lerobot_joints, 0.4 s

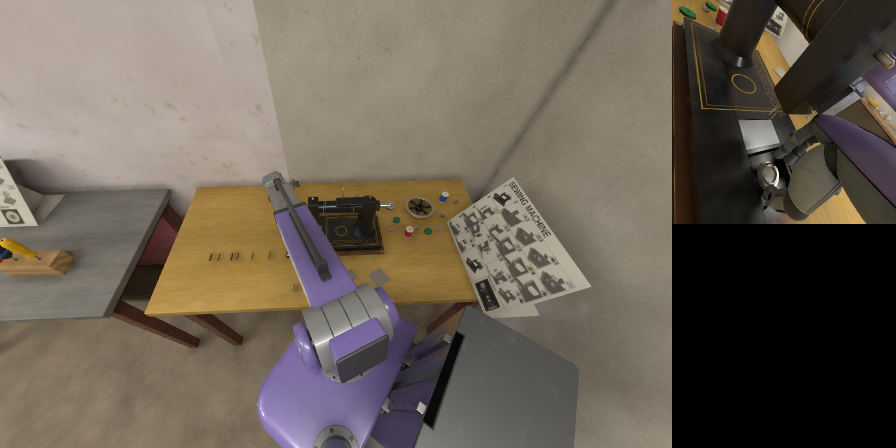R joints 30 76 132 -11 -113 161, 447 -286 852, -2 3 -100, -98 22 2, 35, tips 15 19 122, 24 67 123, 5 70 122, -8 30 70, -17 31 62. Torso joints 697. Base. Head -55 53. Camera -2 109 1669, 34 -49 -80, -82 -57 0
{"j1.pos": 30.4, "j2.pos": 76.2, "j3.pos": 131.8, "j4.pos": -10.9, "j5.pos": -113.0, "j6.pos": 160.7, "grip.pos": 38, "thumb_x.pos": 15.2, "thumb_y.pos": 18.7, "thumb_z.pos": 122.2, "index_x.pos": 23.9, "index_y.pos": 67.3, "index_z.pos": 122.8, "middle_x.pos": 5.3, "middle_y.pos": 69.9, "middle_z.pos": 122.4, "ring_x.pos": -7.8, "ring_y.pos": 29.6, "ring_z.pos": 70.2, "little_x.pos": -17.5, "little_y.pos": 30.9, "little_z.pos": 61.8, "t1.pos": 697.3, "forward.pos": 0.0, "left.pos": 0.0, "turn_left.pos": 0.0, "pan.pos": -55.2, "tilt.pos": 53.1}

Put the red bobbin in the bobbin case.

{"j1.pos": 29.8, "j2.pos": 79.7, "j3.pos": 177.2, "j4.pos": -24.7, "j5.pos": -112.4, "j6.pos": 142.6, "grip.pos": 34, "thumb_x.pos": 15.2, "thumb_y.pos": 23.4, "thumb_z.pos": 122.1, "index_x.pos": 23.9, "index_y.pos": 69.3, "index_z.pos": 122.8, "middle_x.pos": 5.3, "middle_y.pos": 71.0, "middle_z.pos": 122.6, "ring_x.pos": -8.2, "ring_y.pos": 30.2, "ring_z.pos": 74.9, "little_x.pos": -17.6, "little_y.pos": 30.9, "little_z.pos": 67.9, "t1.pos": 697.3, "forward.pos": 0.0, "left.pos": -0.1, "turn_left.pos": 0.0, "pan.pos": -55.2, "tilt.pos": 53.1}
